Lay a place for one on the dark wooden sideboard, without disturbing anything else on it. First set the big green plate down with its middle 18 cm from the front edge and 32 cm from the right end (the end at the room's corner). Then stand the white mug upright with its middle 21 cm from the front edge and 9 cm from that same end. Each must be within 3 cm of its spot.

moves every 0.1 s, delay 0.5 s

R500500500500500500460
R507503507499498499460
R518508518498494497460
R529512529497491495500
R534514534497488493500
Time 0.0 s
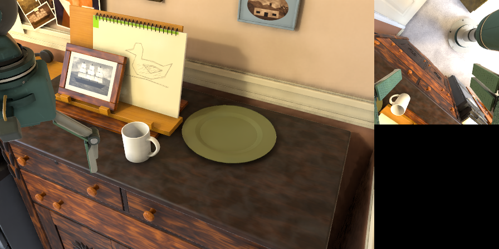C536 R438607360500600500405500469164e321457282

R536515536497486492460
R535515536497485491460
R534514535497485490460
R533513533496484490460
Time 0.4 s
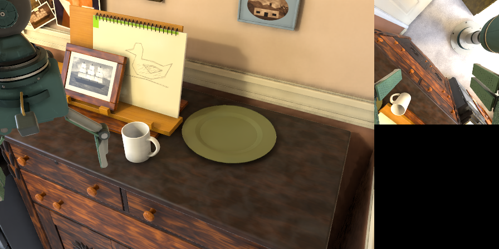C536 R443610365503600498407502463164e326456286

R532513532496484490460
R531513531497484490460
R530512530497484490460
R530512530497484491460
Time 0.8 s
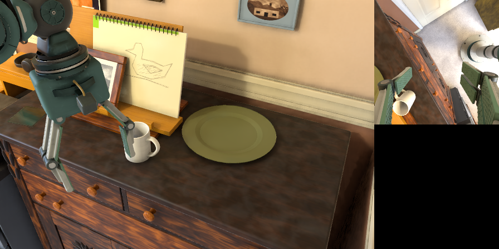C536 R459617381515599493418509443124e345456299

R530512530497484491460
R529512529496484490460
R529512530496484490460
R530511529497484490472
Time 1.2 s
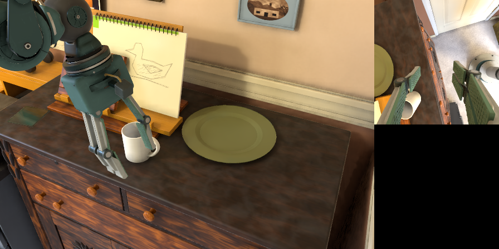C536 R473623395530595492436514424084e357459312

R530511529497484490500
R530512531496483491500
R531513532496484491500
R532513532497484490500
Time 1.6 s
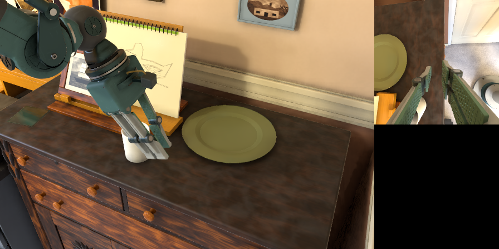C536 R486628409544589494458515410023e367463324

R532514534497483490500
R534515534496484491500
R534517534496485492500
R533520532497486492500
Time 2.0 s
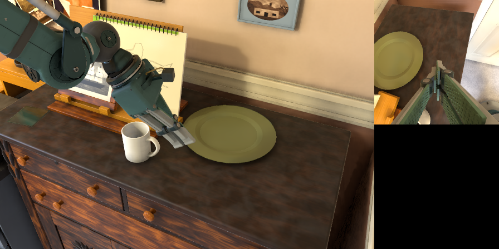C536 R499634423556583500483512402000e377468336

R529522528498488493500
R524522524499490495500
R518520519500494497500
R514519514
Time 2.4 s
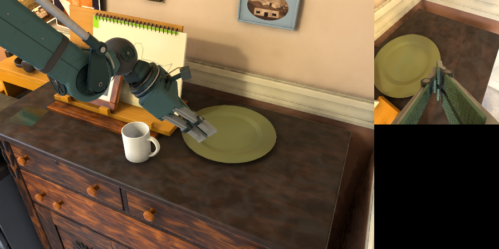C536 R514641438566575509508505400000e387476348

R509513509
R504505503500499500500
hold
hold
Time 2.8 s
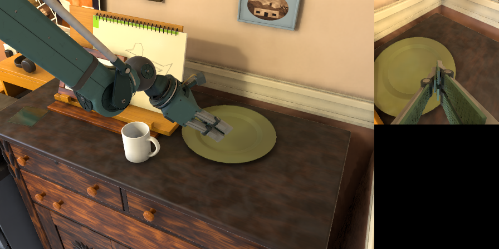C536 R526651450570570517524500403000e399487359

hold
R500505500
R500513501
R500516502
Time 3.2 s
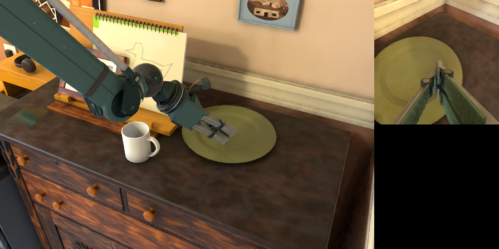C536 R529656454570569518525500403000e403493363

R500512500501500500500
R500508499
R500506499
R499506496
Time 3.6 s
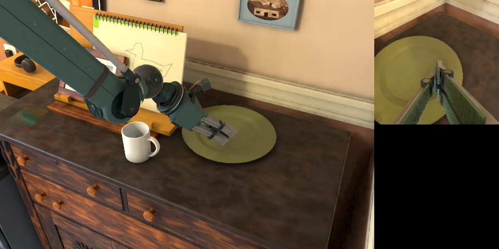C536 R529657453570569518526500403000e404493364

R498506491
R497505482499500501500
R496505476
R494505469500500501500
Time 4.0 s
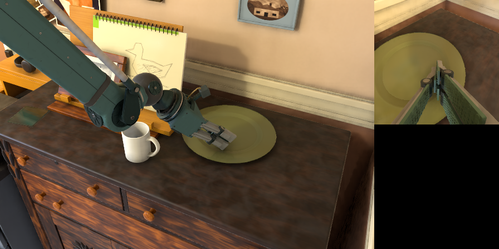C536 R529661454571568519526501403000e406496366

R493505464499500502500
R492505463
R491504464499501502500
R492505466499501502500
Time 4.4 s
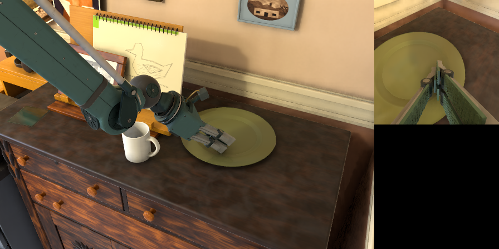C536 R527661449570569519526500403000e405494364

R492505470
R493505474
R494505477
R495504480498501502500
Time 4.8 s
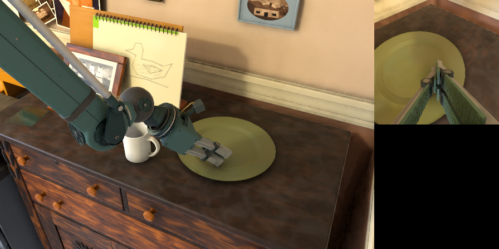C536 R523661434569569520527501404000e404490357

R496504484
R498504489
R500504495
hold
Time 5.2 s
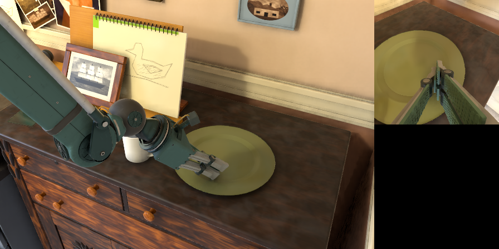C536 R519661421569569520527502404000e403486351

hold
R500502499
R495493501
R488481504500501500514
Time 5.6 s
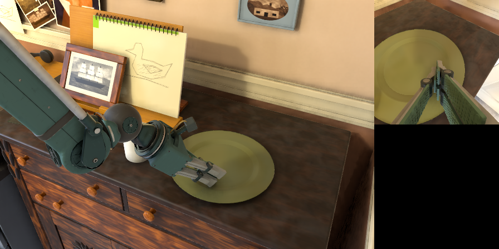C536 R518661416568571519526501404000e403484348

R479471508500502500510
R473468512500502500540
R467470515500503499540
R463476516500504499540
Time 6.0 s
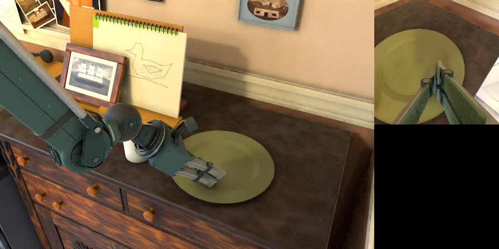C536 R517661416568571519526500403000e402484348

R460482518500504499540
R458485519500504499540
R457488519500505500540
R456489519500505500540
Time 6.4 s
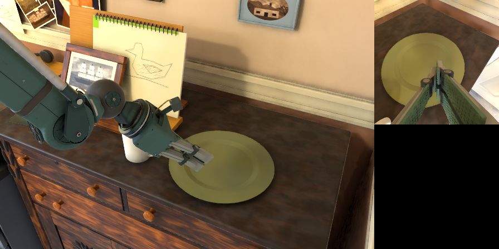C536 R507648420568572516523500403004e391476344

R456490519500504500540
R456490519500504500500
R457492519500504501500
R457494519500504501500
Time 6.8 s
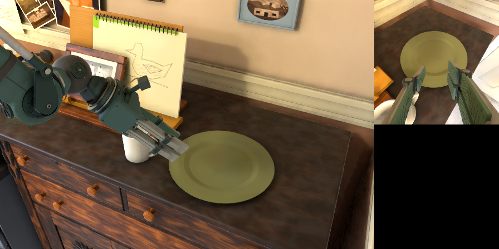C536 R489640427569571511516500401065e377471342

R459497518500503501500
R462501517500502501500
R467505514500502501500
R474509512
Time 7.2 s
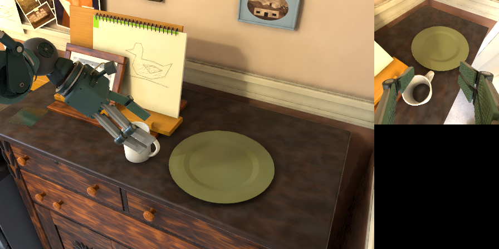C536 R469636435570571506509500400114e367468343

R486507507
R495502502
R500500500500500501500
hold
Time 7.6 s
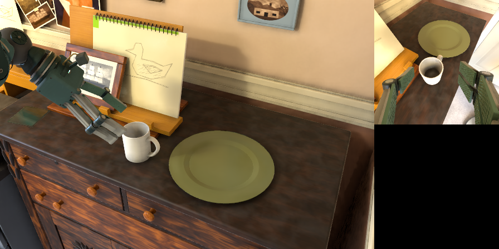C536 R452635443570571503505500400114e359468346

R502502501
R511512502
R522523503
R528527504
